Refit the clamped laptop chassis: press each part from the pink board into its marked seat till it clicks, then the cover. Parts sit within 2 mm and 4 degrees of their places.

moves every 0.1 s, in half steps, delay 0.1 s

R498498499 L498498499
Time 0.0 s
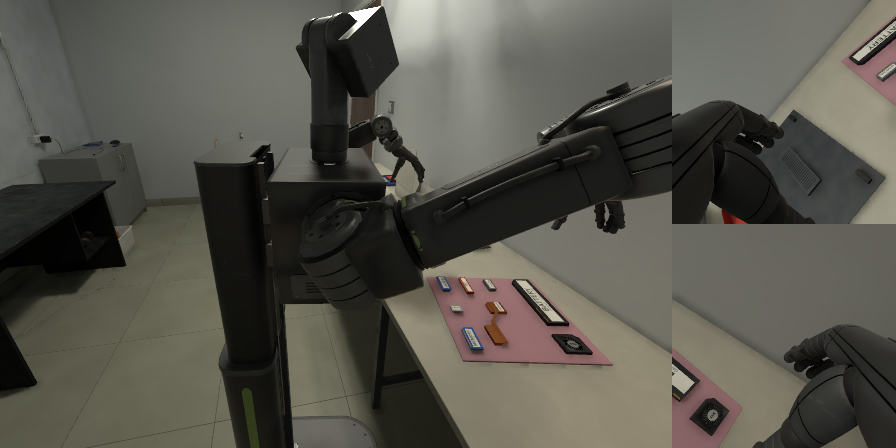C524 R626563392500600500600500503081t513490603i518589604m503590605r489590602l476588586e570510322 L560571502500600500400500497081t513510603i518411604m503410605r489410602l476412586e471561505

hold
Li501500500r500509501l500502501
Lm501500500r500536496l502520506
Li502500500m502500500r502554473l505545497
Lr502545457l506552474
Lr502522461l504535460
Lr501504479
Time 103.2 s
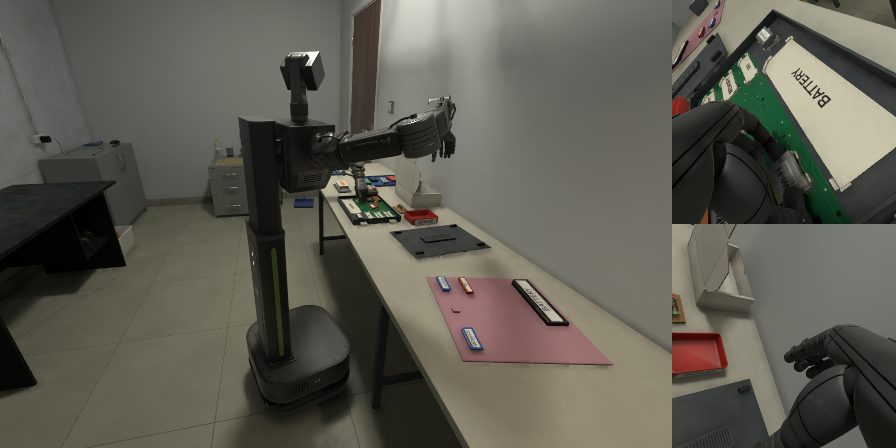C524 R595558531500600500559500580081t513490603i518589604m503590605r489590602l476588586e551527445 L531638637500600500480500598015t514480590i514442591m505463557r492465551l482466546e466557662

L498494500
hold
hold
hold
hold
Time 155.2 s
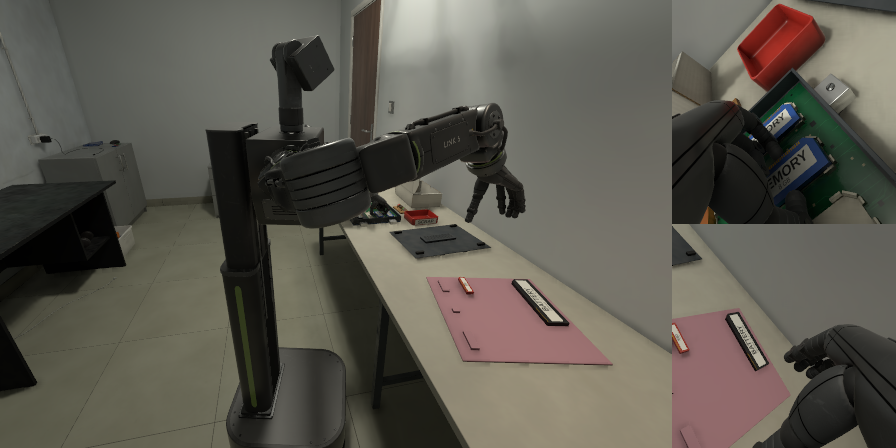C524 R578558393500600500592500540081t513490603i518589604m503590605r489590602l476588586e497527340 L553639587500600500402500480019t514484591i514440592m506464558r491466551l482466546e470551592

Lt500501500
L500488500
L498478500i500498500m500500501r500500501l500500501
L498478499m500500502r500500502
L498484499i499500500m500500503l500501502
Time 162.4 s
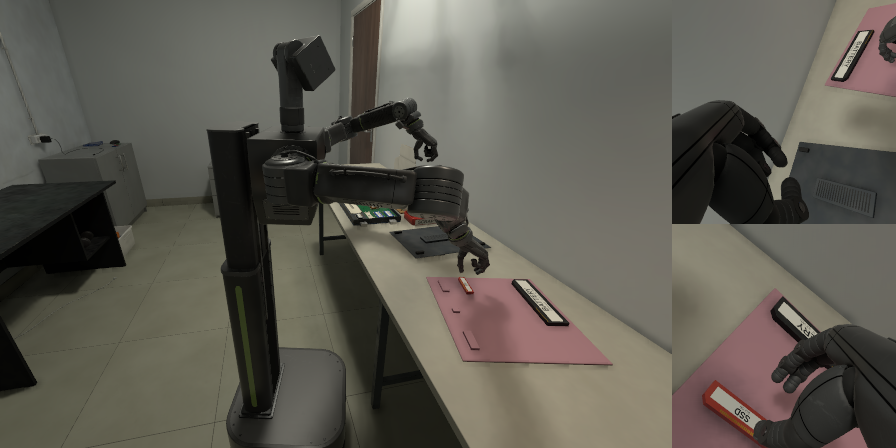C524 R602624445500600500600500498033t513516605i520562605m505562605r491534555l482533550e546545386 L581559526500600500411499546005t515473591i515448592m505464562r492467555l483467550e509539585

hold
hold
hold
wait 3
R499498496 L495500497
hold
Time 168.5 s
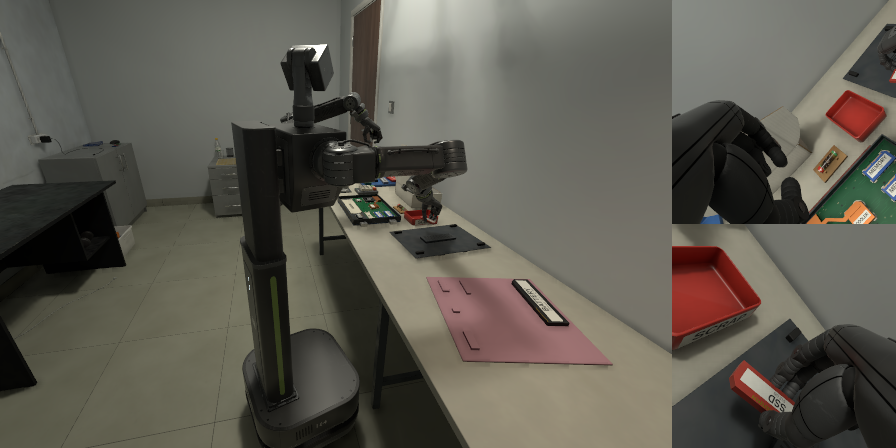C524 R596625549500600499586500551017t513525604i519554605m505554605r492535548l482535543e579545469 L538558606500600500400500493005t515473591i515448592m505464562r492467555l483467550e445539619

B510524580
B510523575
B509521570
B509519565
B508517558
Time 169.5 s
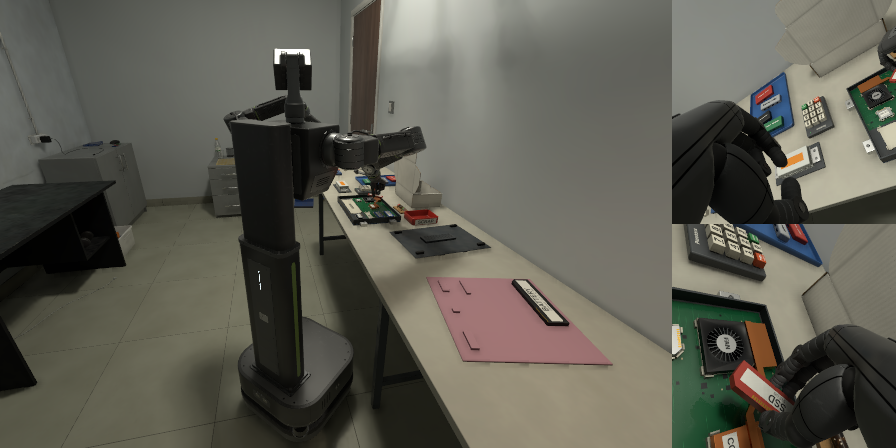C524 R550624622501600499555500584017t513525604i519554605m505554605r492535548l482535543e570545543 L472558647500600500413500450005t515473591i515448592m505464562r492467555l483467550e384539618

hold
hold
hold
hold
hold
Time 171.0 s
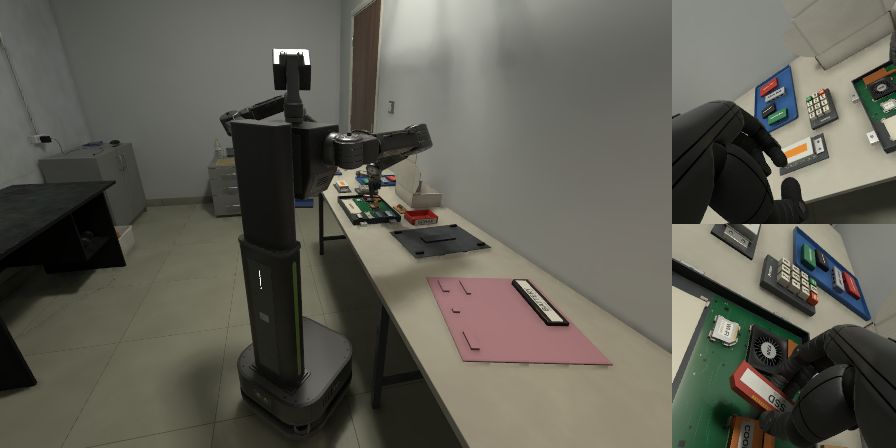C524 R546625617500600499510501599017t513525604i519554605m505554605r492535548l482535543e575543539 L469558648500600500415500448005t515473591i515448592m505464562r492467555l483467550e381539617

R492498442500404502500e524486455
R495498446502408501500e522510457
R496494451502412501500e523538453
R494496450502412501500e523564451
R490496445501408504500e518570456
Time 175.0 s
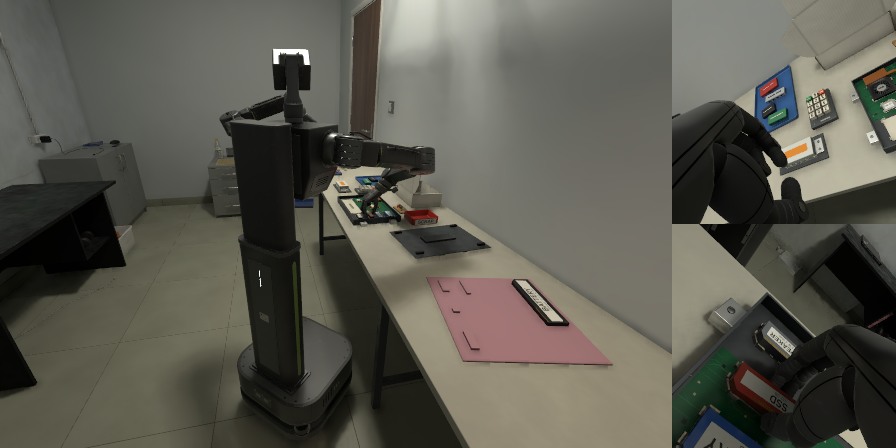C524 R541636585500600500403500478017t511524604i519553605m505554605r492536547l481535543e579561529 L469558648500600500415500448005t515473591i515448592m505464562r492467555l483467550e381539618

hold
hold
Rt504519493
Rt505525490i499488496m499488495
R501502498t507538480i498481492m499481490r500500501l501500501
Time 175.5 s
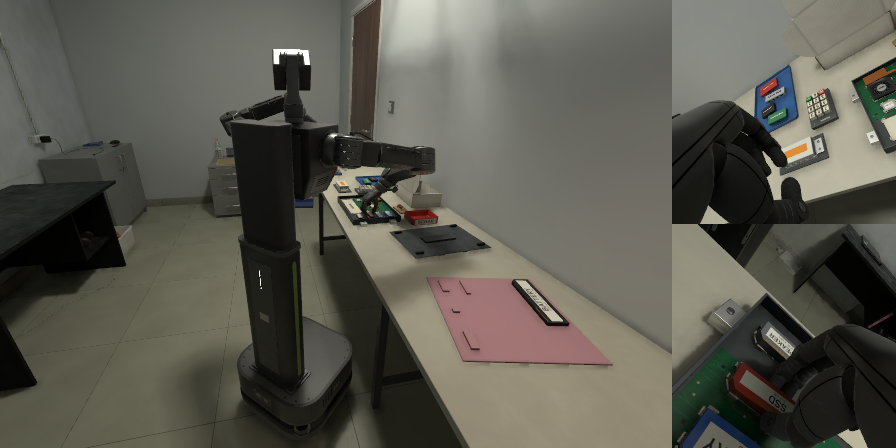C524 R541635585500600500403500478017t512525604i520554605m505554605r492536547l481535543e579561529 L469558648500600500415500448005t515473591i515448592m505464562r492467555l483467550e381539618

R500506498t507542473i497477489m499478487
R499510496t507543473i496476489m499477487
R499512496t507543472r499500499
R501516496i496475489l500500499
R501520496
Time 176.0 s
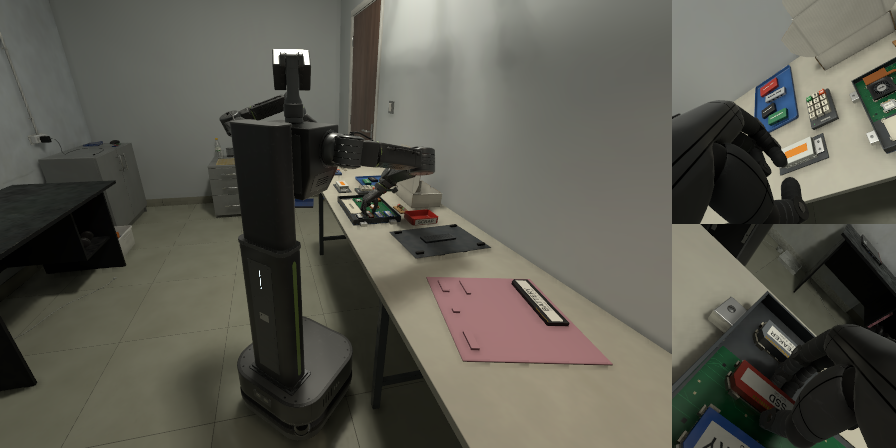C524 R541636585500600500402500478015t513525604i520553605m506553605r491536547l482535543e579561529 L469558648500600500415500448005t515473591i515448592m505464562r492467555l483467550e381539618

R501524496
R501528496500500500500
R503532495
R503536495
R503542495
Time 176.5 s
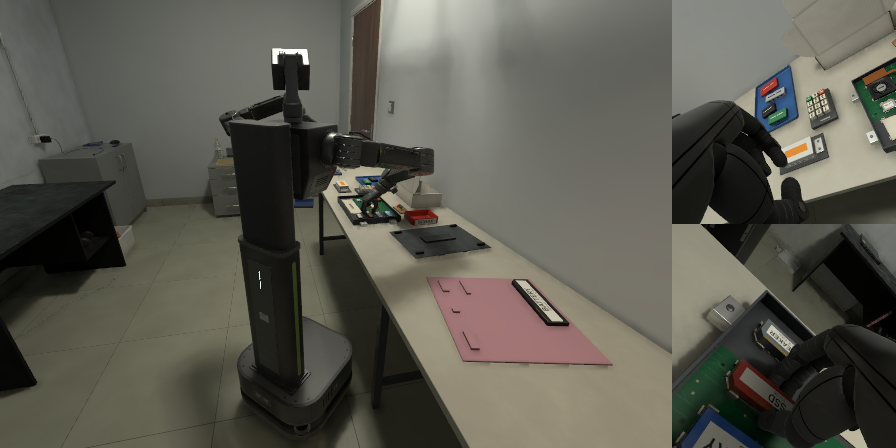C524 R541636586500600500402500478015t513525604i521552605m506552604r491536547l482535542e579562529 L469558648500600500415500448005t515473591i515448592m505464562r492467555l483467550e381539618

R504502499
R504502501500500500500
hold
hold
hold
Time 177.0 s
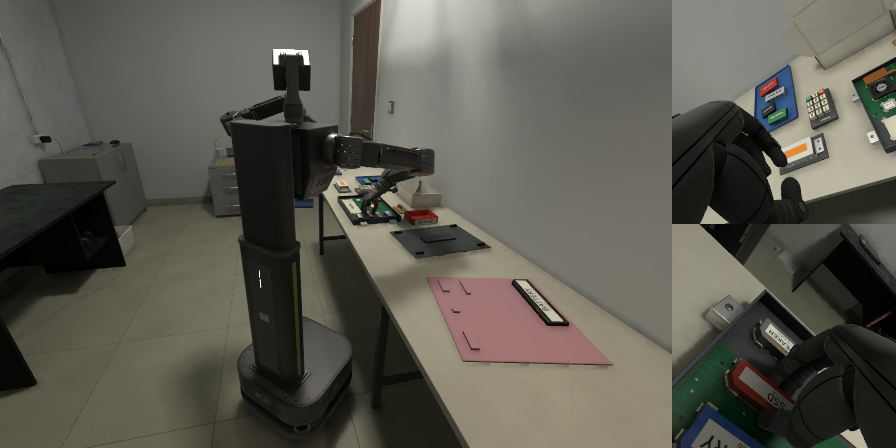C524 R541636586500600500402500479015t514525604i522553605m507553605r491536547l482535542e579562529 L469558648500600500415500448005t515473591i515448592m505464562r492467555l483467550e381539618

hold
R501504498
R501502498t504535482i495482492m498482491
Rt501513496i498494498m499494498
Rt500499500i501500500m499500500
Rt500499500i501501500m499501500
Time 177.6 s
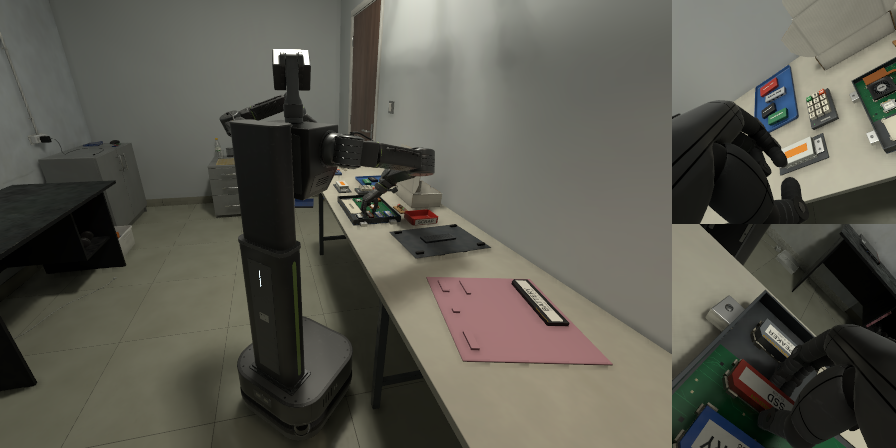C524 R541636586500600500402500478018t514524604i521554605m507554605r491536547l482535542e579562528 L469558648500600500415500448005t515473591i515448592m505464562r492467555l483467550e381539618

Rt500498500i501501500m500501500
Rt500498500i500502500m500502500
Rt500495500i500504500m500505500r500499501l500500501
Rt499497500i499505500m499505500
Rm499503500r500498505l500499503
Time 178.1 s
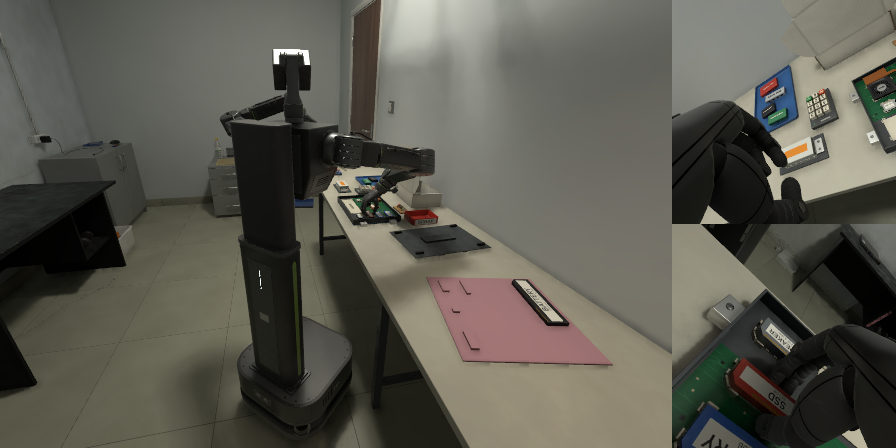C524 R541636586500600500402500478025t514520604i522556605m507558605r491536547l482535543e579562528 L469558648500600500415500448005t515473591i515448592m505464562r492467555l483467550e381539618

Rt499500500i498504500m499500500r500499504l501498505
R500496498
R500480498i499501500r500500505l501499505
R500464498t500507499i500496499m499497499r500500503l500500502
R500466498t501515496i500491498m499494498r500500501l500501500
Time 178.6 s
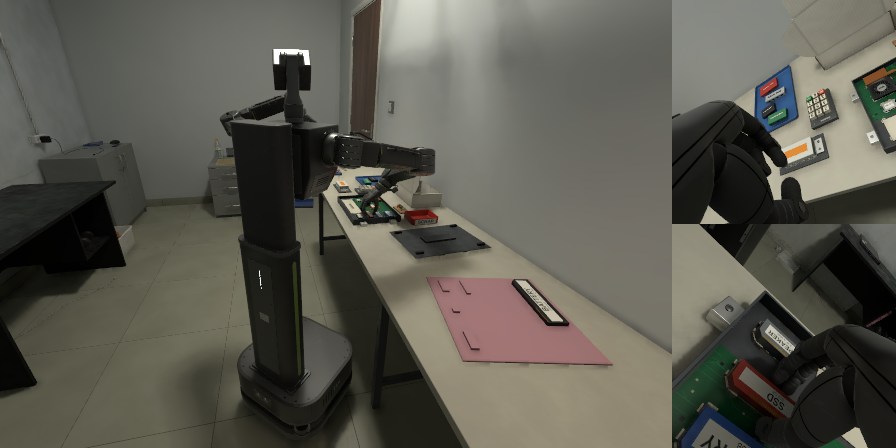C524 R541634586500600500402500479026t513520604i519560605m505559605r491534554l482533549e580561528 L469558648500600500415500448005t515473591i515448592m505464562r492467555l483467550e381539618

Rt500500501i500499500m500500501r500500501l500500501
Rm500502501
Rl500500501
hold
hold
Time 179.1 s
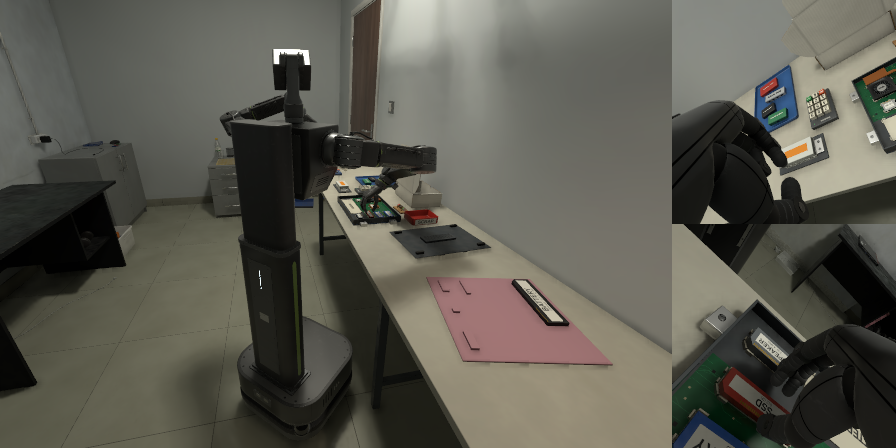C524 R541632586500600500402500478025t513521605i520558605m505559605r491534555l482533550e580560527 L469558648500600500415500448005t515473591i515448592m505464562r492467555l483467550e381539618

R499498496t500507499i500496500m500494500
R500498492i500490500m500490500
Rm500495500
Rt500504500i500496500m500495500
R499502496i500497500m500497500
R499506496t500503500
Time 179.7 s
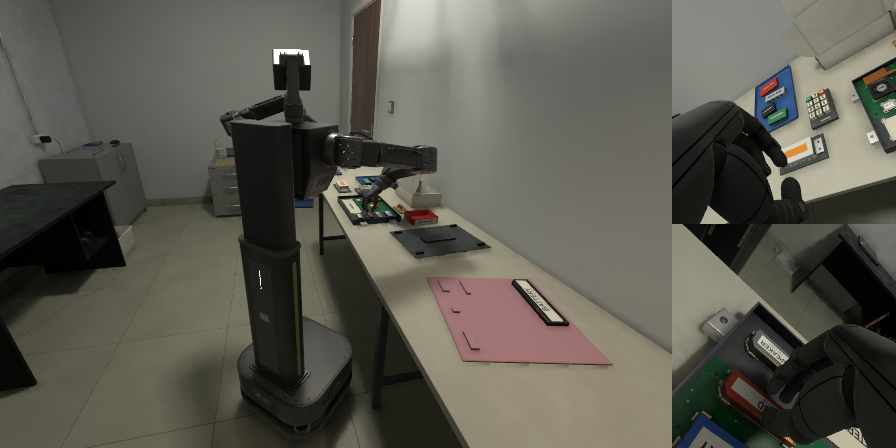C524 R541631585500600500402500479009t513528604i520550605m505550605r491534555l482533550e580560527 L469558648500600500415500448005t515473591i515448592m505464562r492467555l483467550e381539618

R499510496t500504499i500497500m500497499
R500514498t501517494i499491497m500492496r500500498l501500498e496504507
R500514498t500503499i500498499m500498499r501500500l501500500e495502512
R500514498t500497501i500502500m500502501r500500501
R500514498
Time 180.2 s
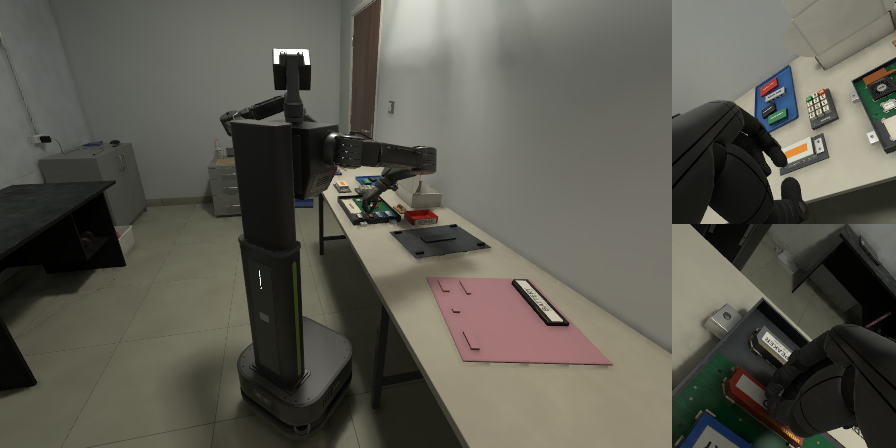C524 R541634585500600500402500478000t513536602i520545604m505545604r492534554l482533549e580561527 L469558648500600500415500448005t515473591i515448592m505464562r492467555l482467550e381539617

R501516498i501504502
R501520498m500502501
R501526498t500502499i500501500m500499499r500500499l500500499
R501528498t501509497i499497499m500496498r500500497l500500498
R501532498t501510496m500495498
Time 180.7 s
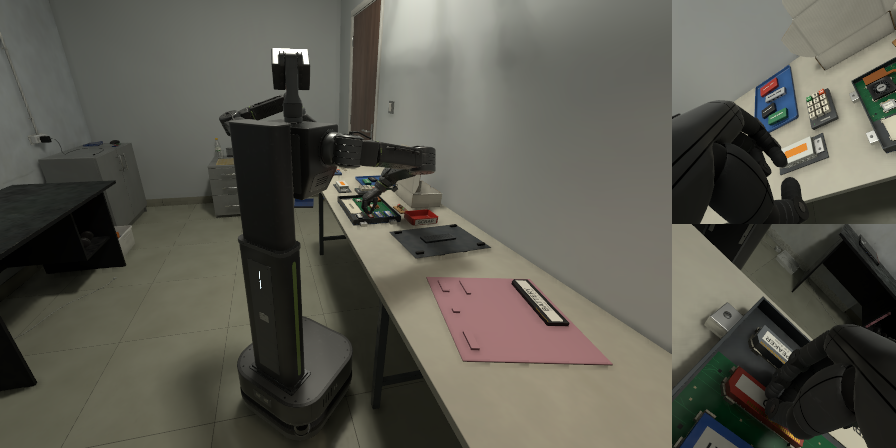C524 R541634585500600500402500479000t513535602i519545604m505545603r491534555l482533549e580561528 L469558648500600500415500448005t515473591i515448592m505464562r492467555l483467550e381539618

R501536498t502514494i499495498m500494497l501500498
R504542499i499495498r500500498l501500498
R504500501t502511496i499496499m500497499r500500498
R504502501i499497500r500500498l500500498
hold
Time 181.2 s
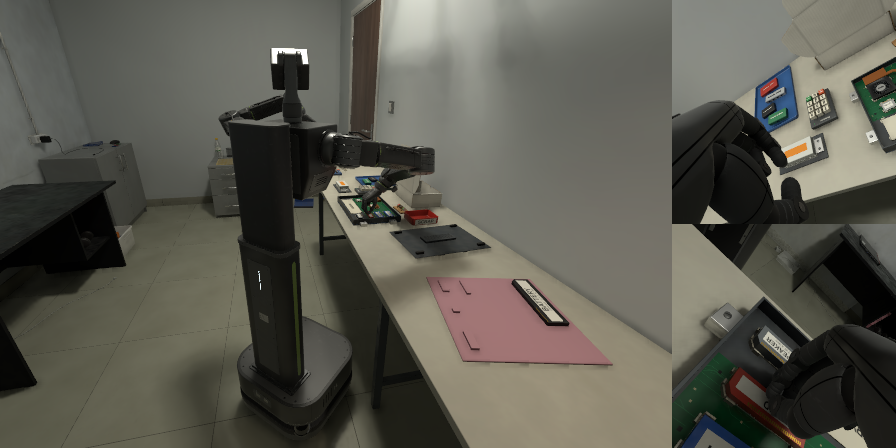C524 R540634585500600500402500478000t513538601i519544603m505543603r492534552l483533547e579561528 L468558648500600500415500448005t515473591i515448592m505464562r492467555l483467550e381539618

Ri499495499r500500498l500500498
Rt501510496r500500498
R500506500l500500498
R500500500t499492503i501504502m500505502r500500504l500499504 L500500498
R502478500i501505502
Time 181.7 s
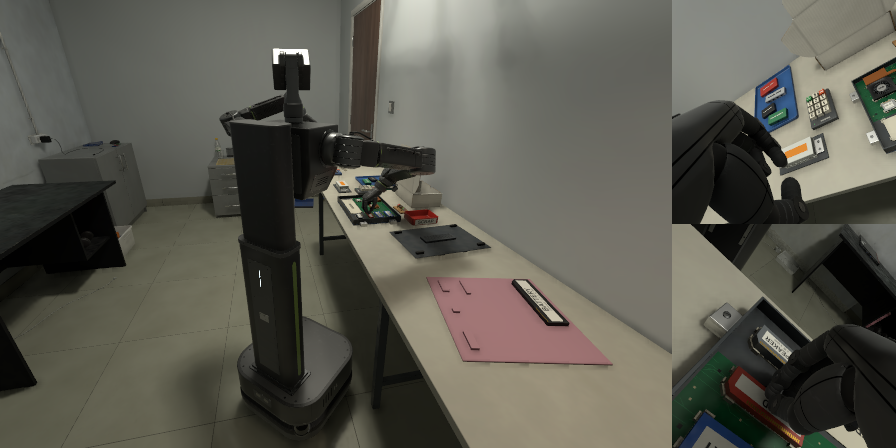C524 R541634585500600500402500478000t513539602i519544604m506543603r492534549l482533544e580561528 L469558648500600500415500448005t515473591i515448592m505464562r492467555l483467550e381539618

R502462500i501506502
R500462498i500503501r500500502
Ri500500499r500500502l500500501
Ri500499499
Rl500500501
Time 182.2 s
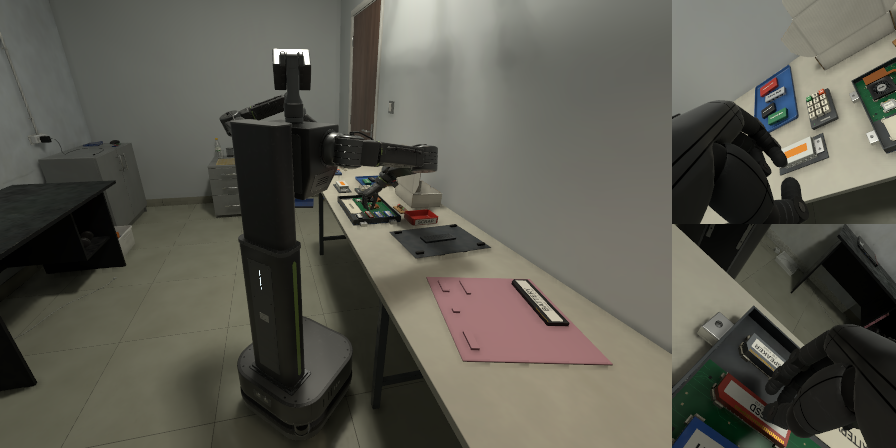C524 R541629585500600500402500478005t512531605i520549605m506548605r492533555l482532549e581559527 L469558648500600500415500448005t515473591i515448592m505464562r492467555l483467550e381539617

hold
Rt500499500m500501500
R506486492500506500500t500493500i500506500m500507500e505486495
R518470481500514500500t500488500i500512500m500512500
R548466459498536500500t500483500i500516500m500516500
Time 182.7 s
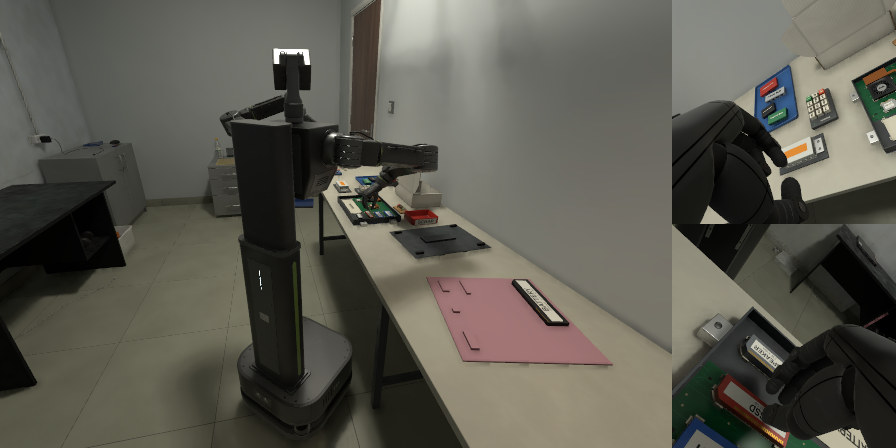C524 R541628585500600500402500480011t512528605i520551605m506551605r492534555l482532550e581558526 L469558648500600500415500448005t515473591i515448592m505464562r492467555l483467550e381539617

R580476433500560500500t500481500i500518500m500518500
R605488410498580500500t500481500i500518500m500518500
R617496399500590500500t500484500i500515500m500515500e526480323
R621498396500594502500e509482327
R621500396500596500500e494482333
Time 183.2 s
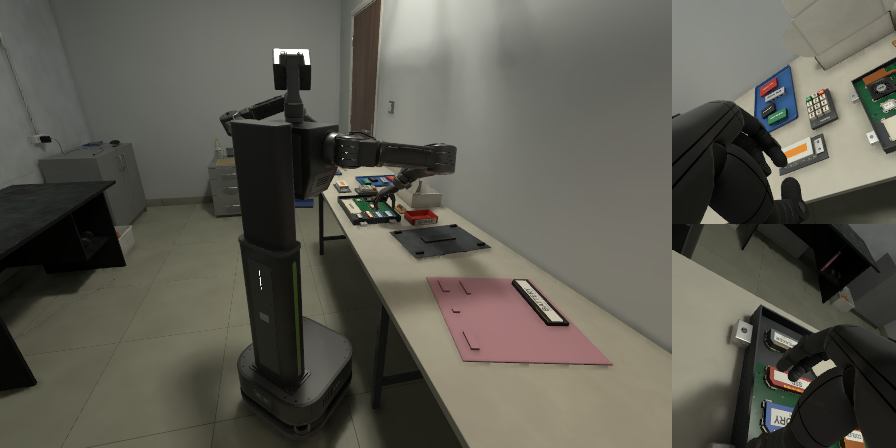C524 R561624569500600500405500532065t512501605i520578605m506578605r492534555l482532550e588553495 L469558648500600500415500448005t515473591i515448592m505464562r492467555l483467550e381539617

R621500396498596500500e480484342
R621500396498594500500
R621498396500594500500
R619500396500594500500
R619500396500594498500
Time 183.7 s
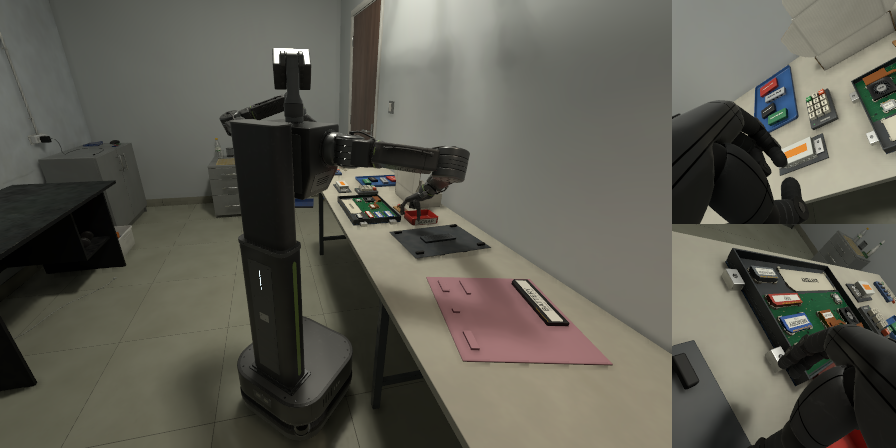C524 R586624548499600500446499584067t512499605i520579605m506579605r492534555l482532550e582550465 L469558648500600500415500448005t515473591i515448592m505464562r492467555l483467550e381539617

R619500398498594499500
R621500398498594499500
R621500398500594498500
R621500396500596498500e465492451
R621500396500596498500e470494462
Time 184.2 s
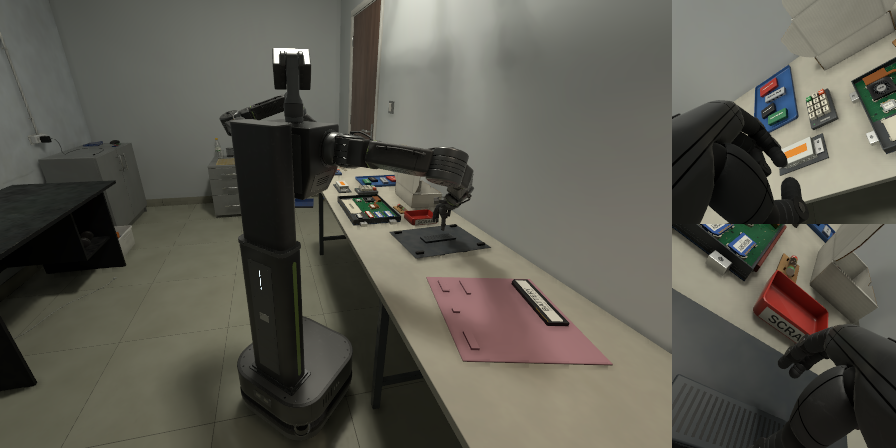C524 R611625528499600500509500600067t512499605i520579605m506579605r492534555l482532550e573548450 L469558648500600500415500448005t515473591i515448592m505464562r492467555l483467550e381539618

R621498398500596498500e479494474
R621498398500594498500e488494486
R622498400500594498500e499494496
R621500398498594499500e506498507
R621500398498594499500
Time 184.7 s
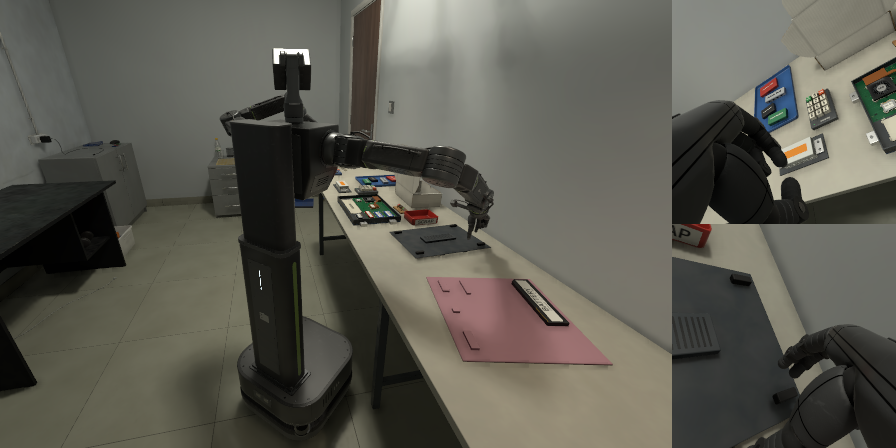C524 R635625507499600500569501573067t512499605i520579605m506579605r492534555l482532550e570547447 L469558648500600500415500448005t515473591i515448592m505464562r492467555l483467550e381539618

R622500400498594499500
R608498412500584498500
R586498431499568496500
R557498455499546496500
hold
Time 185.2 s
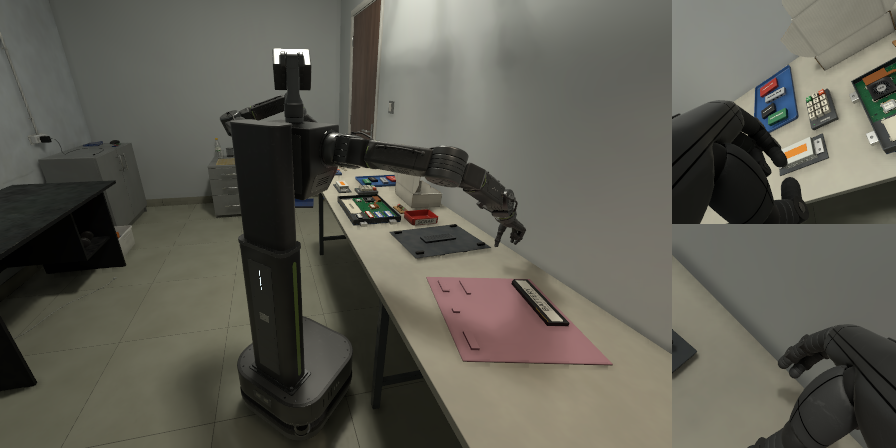C524 R655625490499600501596501526067t512499605i520579605m506579605r492534555l482532550e574548451 L469558648500600500415500448005t515473591i515448592m505464562r492467555l483467550e381539618

hold
hold
R498498500498500500500
hold
hold
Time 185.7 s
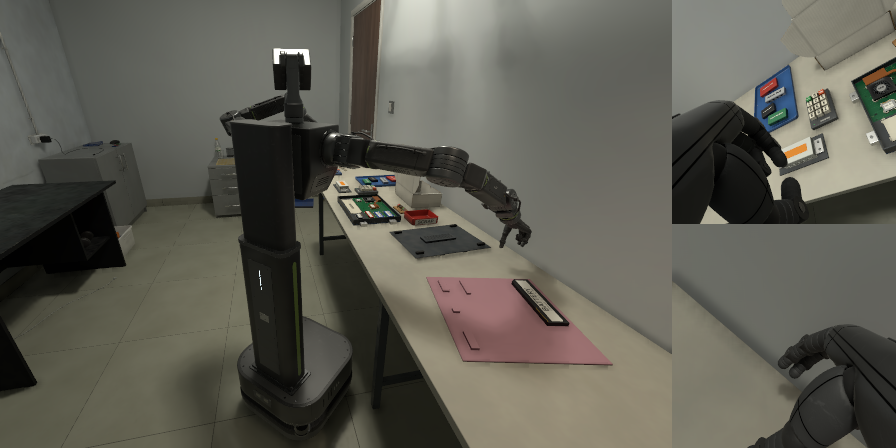C524 R657625489500600500597500522067t512499605i520579605m506579605r492534555l482532550e574548452 L469558648500600500415500448005t515473591i515448592m505464562r492467555l483467550e381539618

hold
hold
R498498499
hold
R496498499
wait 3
B499499498
B497497487
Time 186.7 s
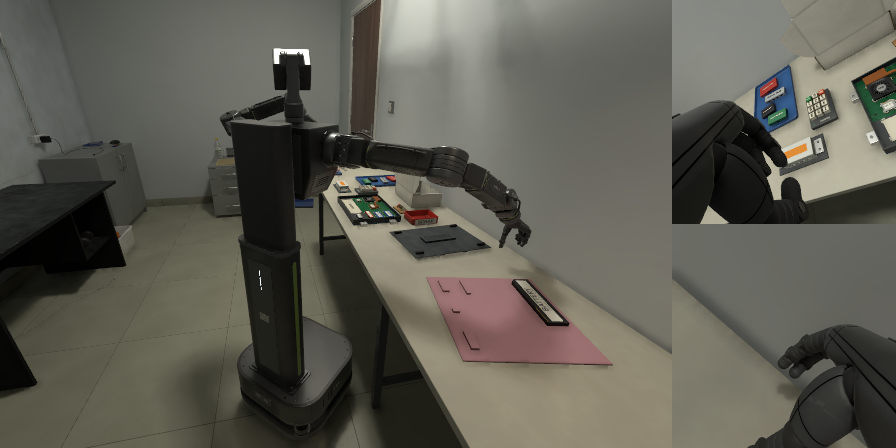C524 R657625489499600500597501522067t512499605i520579605m506579605r492534555l482532550e574548452 L469558648500600500415500448005t515473591i515448592m505464562r492467555l483467550e381539618

B494493469
B490488451
B487485441
B486485439
B488487445
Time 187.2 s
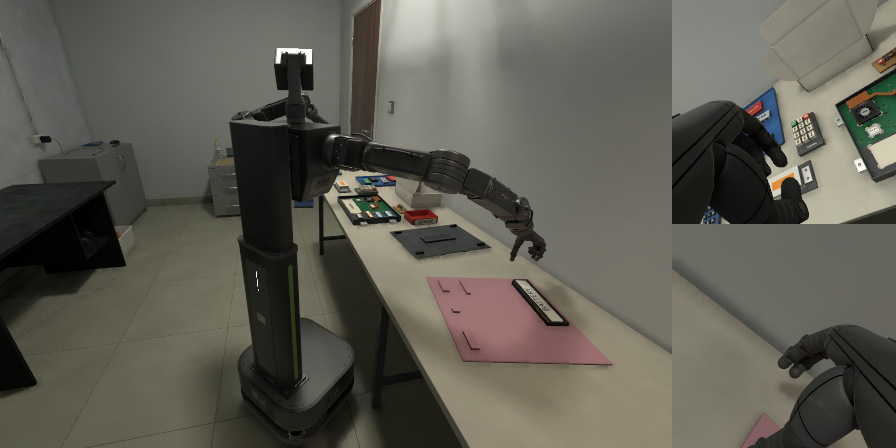C524 R653625453499600500600501508067t512499605i520579605m506579605r492534555l482532550e565548425 L491558638500600500408500461005t515473591i515448592m505464562r492467555l483467550e402539621

B491489457
B495494475
R498496507
hold
hold
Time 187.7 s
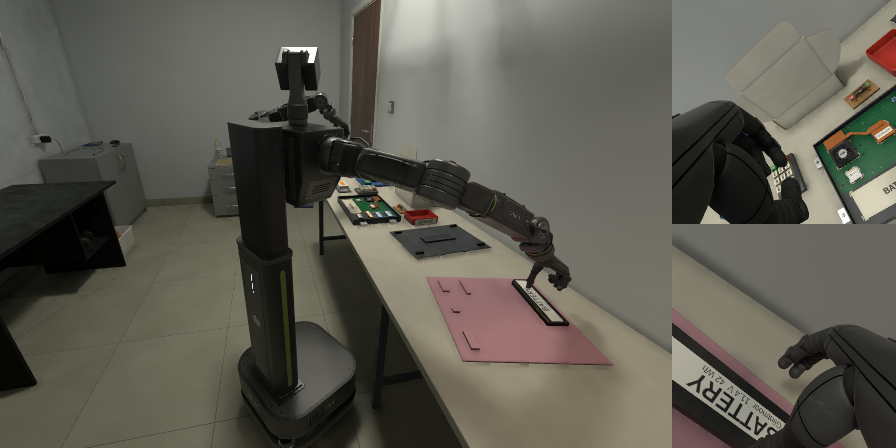C524 R647625428499600500600501497067t512499605i520579605m506579605r492534555l482532550e558548413 L506558628499600500404500471005t515473591i515448592m505464562r492467555l483467550e413539622

hold
hold
hold
hold
hold
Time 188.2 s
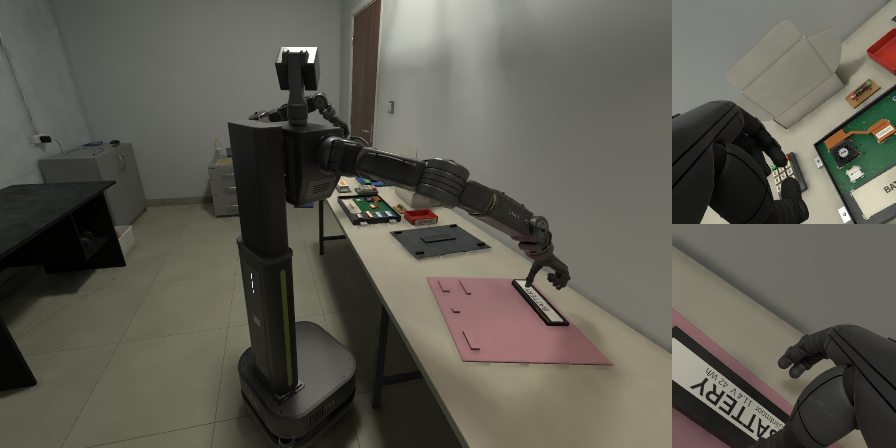C524 R647625428499600500600501497067t512499605i520579605m506579605r492534555l482532550e558548413 L506558629500600500404500471005t515473591i515448592m505464562r492467555l483467550e413539622

R499512504
R499526506500500498500
R500544508
R500552508
R502550508
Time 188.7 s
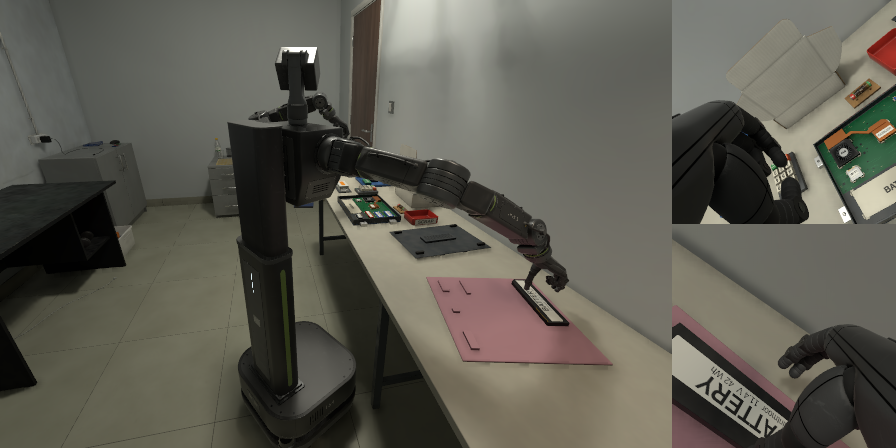C524 R647630430500600500600500497067t512499605i520579605m506579605r492534555l482532550e561549416 L506558629500600500404500471005t515473591i515448592m505464562r492467555l482467550e413539622

R499544506
R499532502
R498522500
R498512499
hold
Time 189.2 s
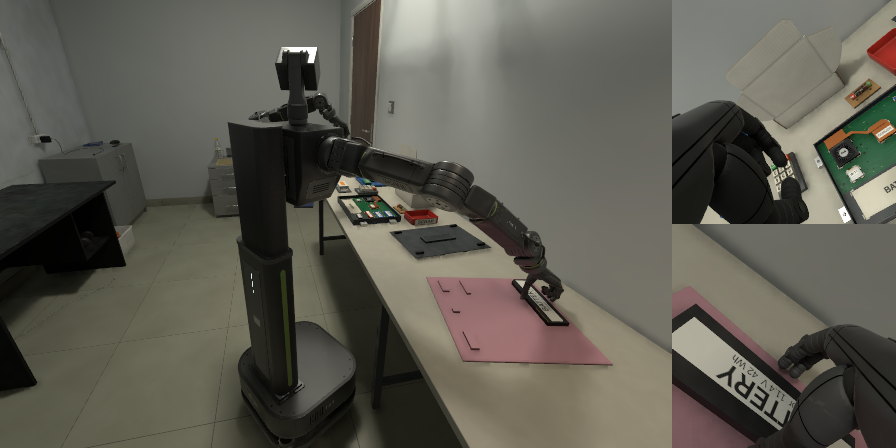C524 R648637430500600500600500497067t512499605i520579605m506579605r492534555l482532550e564551418 L506558629500600500404500471005t515473591i515448592m505464562r492467555l483467550e413539622

hold
Rt500501500i500497500m500497500
Rt500503500i500494500m500495500
hold
Rt500503500i500494500m500495500
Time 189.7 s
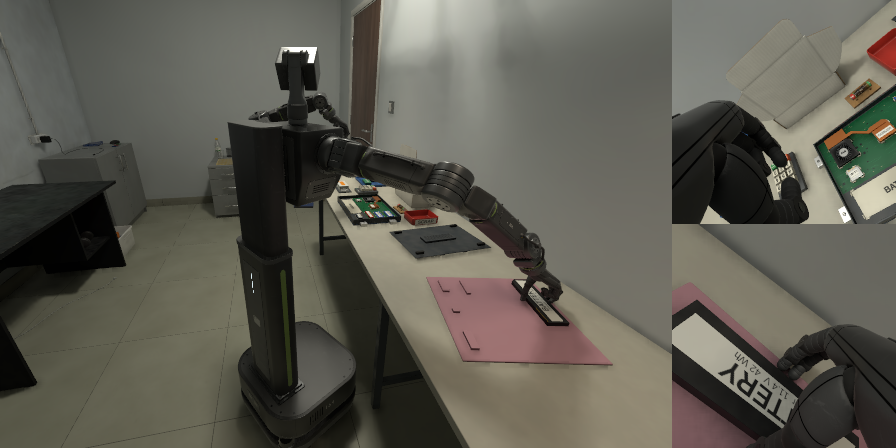C524 R648638430500600500600500497062t512501605i520575605m506576605r492534555l482532550e564552419 L506558629500600500404500471005t515473591i515448592m505464562r492467555l483467550e413539622

Rt500503500i500494500m500495500
Rm500495500
Rt500502500i499500500m500495500
Rt500503500m500495500
Rt500502500i500498500m500499500
Rt501510500i500493500m500496499r500500499l501501499
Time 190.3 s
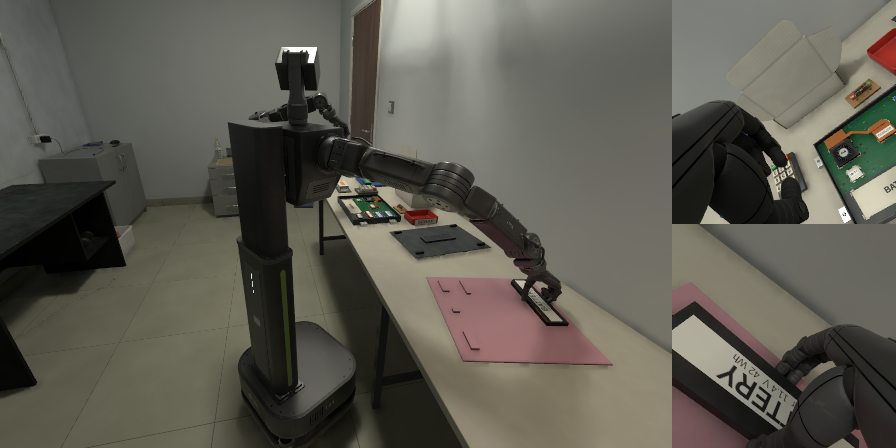C524 R648638430500600500600500497054t513504605i520571605m506570606r492534555l482532550e564552419 L506558629500600500404500471005t515473591i515448592m505464562r492467555l483467550e413539622

Rt501518499i500490499m500492498r500500497l501500498
Rt501520499i499490499m499491498
R498496500t501521498i499489499m499490498l501500498
R498486500m499490498r500500498l501500498
R498472499r500500498
R498452499r500500498l500500498
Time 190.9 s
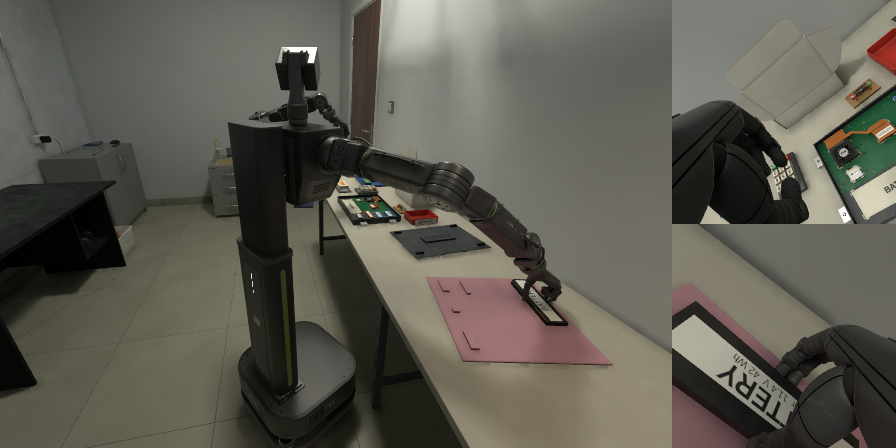C524 R648637430500600500600500497051t513505605i520569605m505569605r492533552l483533547e564552419 L506558629500600500404500471005t515473591i515448592m505464562r492467555l483467550e413539622

R498436499
R496430501r500500498l500500498
R496432501
R496452501
R498472499t500520498m500490498r500501498l500501499
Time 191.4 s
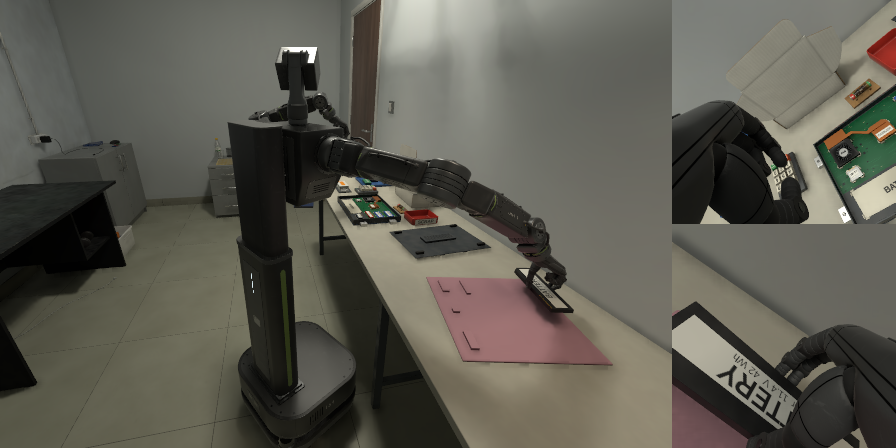C524 R648626430500600500600500497051t513505605i520569605m505569605r492533549l482533544e560548415 L506558629500600500404500471005t515473591i515448592m505464562r492467555l483467550e413539622

R498488500
hold
hold
hold
Rr499501499l500501500 B502503503
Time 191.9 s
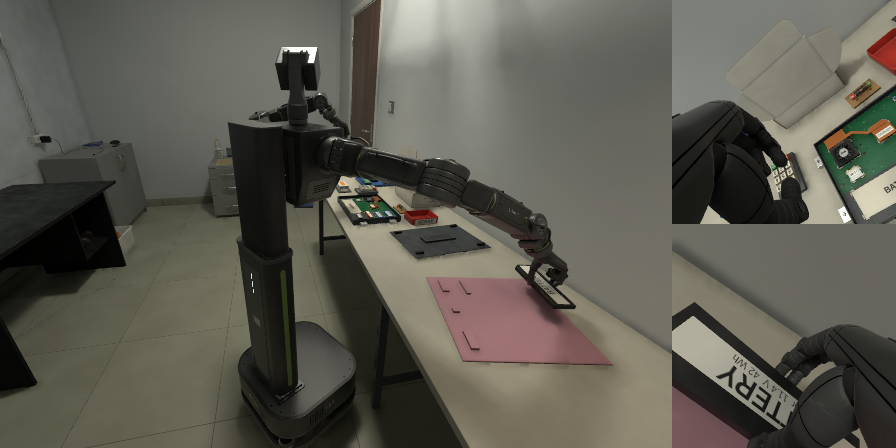C524 R648624430500600500600500497051t512505605i520569605m505569605r492534548l482534543e559548414 L506558629500600500404500471005t515473591i515448592m505464562r492467555l483467550e413539622

B508511511
B517523523
B525535535
B530544544
B533549548
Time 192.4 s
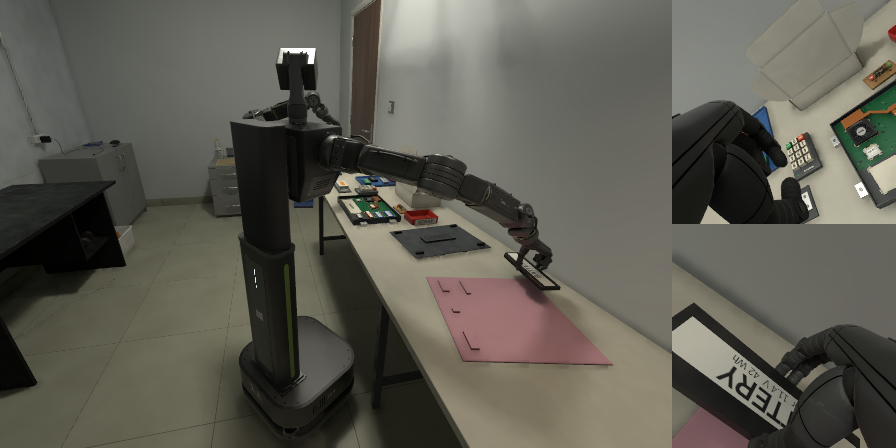C524 R651624457500600500600500505051t512505605i520569605m505569605r491535547l482535543e562548430 L494557644499600500407500464005t515473591i515448592m505464562r492467555l483467550e404539629

B534550549
B532548546
B528541540
B522531531
B514519520
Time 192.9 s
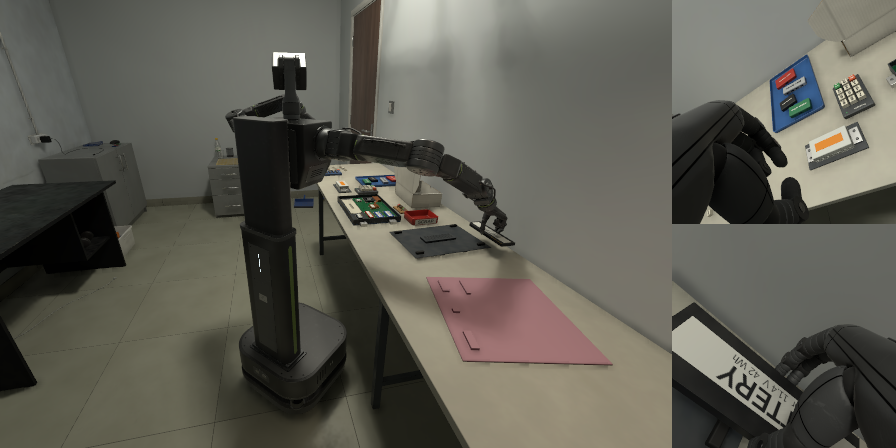C524 R649624519500600499598500521051t512505605i520569605m505569605r491535547l482535543e567548477 L464558678500600500414500449005t515473591i515448592m505464562r492467555l483467550e377539647

hold
hold
hold
hold
hold
